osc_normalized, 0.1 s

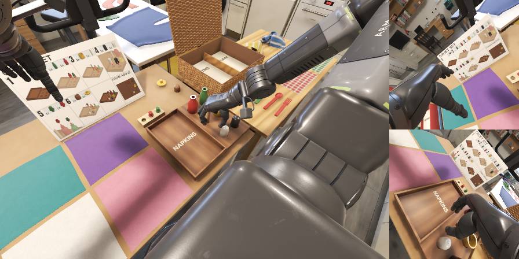R 278 -392 132, 0 0 -100, 89 46 0, 43, tips 15 18 125, 23 75 126, 7 76 125, -10 40 66, -21 39 59. L 533 -52 344, -1 0 -100, -100 0 1, 96, tips 15 12 123, 21 -106 124, 4 -106 125, -13 -107 122, -28 -104 102. Base. Head -46 52. Camera 66 -56 610, 40 -45 -80, -72 -70 3

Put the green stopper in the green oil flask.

[0.074, 0.072, 0.004, -0.001, -0.002, -0.062, 0.11, 0.000, 0.000, 0.000, 0.000, 0.000, 0.000, 0.000, 0.000, 0.000, 0.000, 0.000, 0.000, 0.000, 0.000, 0.000, -0.007, -0.002, 0.003, 0.000, 0.000, 0.000, -1.00, 0.000, 0.000, 0.000, 0.000, 0.000, 0.000, 0.000, 0.000, 0.000, 0.000, 0.000, 0.000, 0.000, 0.000, 0.000, 0.000, 0.000, 0.000, 0.000, 0.000]
